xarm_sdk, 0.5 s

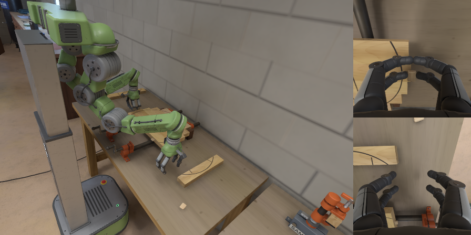R 255 -496 122, 0 0 -100, -100 -1 0, 65, tips 18 -41 147, 18 41 147, -18 41 146, -18 -40 146. L 390 98 99, 1 1 -100, -1 100 1, 0, tips 18 8 130, 18 -5 130, -18 -16 131, -18 16 131. Base. Camera -216 -985 807, 59 62 -52, 77 -63 13
right.set_servo_cartesian([254.6, -495.9, 121.6, 180.0, 0.1, -89.5])
right.set_gripper_position(441)
right.move_thumb(18.4, -40.7, 146.7)
right.move_index(18.4, 40.7, 146.6)
right.move_middle(-18.4, 40.6, 146.3)
right.move_ring(-18.4, -40.5, 146.4)
left.set_servo_cartesian([389.8, 98.2, 99.0, 179.6, 0.7, -179.5])
left.set_gripper_position(0)
left.move_thumb(18.4, 8.0, 129.9)
left.move_index(18.4, -5.3, 129.8)
left.move_middle(-18.4, -16.0, 131.0)
left.move_ring(-18.4, 16.1, 131.0)
base.move(0.0, 0.0, 0.0)

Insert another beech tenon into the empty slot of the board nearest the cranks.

right.set_servo_cartesian([254.6, -495.9, 121.7, 180.0, 0.1, -89.5])
right.set_gripper_position(442)
right.move_thumb(18.4, -40.8, 146.7)
right.move_index(18.4, 41.0, 146.6)
right.move_middle(-18.4, 40.2, 146.1)
right.move_ring(-18.4, -40.8, 146.4)
left.set_servo_cartesian([296.0, 12.8, 89.3, 179.9, 0.1, -179.6])
left.move_thumb(18.4, 7.2, 129.7)
left.move_index(18.4, -4.0, 129.2)
left.move_middle(-18.4, -12.5, 129.5)
left.move_ring(-18.4, 12.6, 129.5)
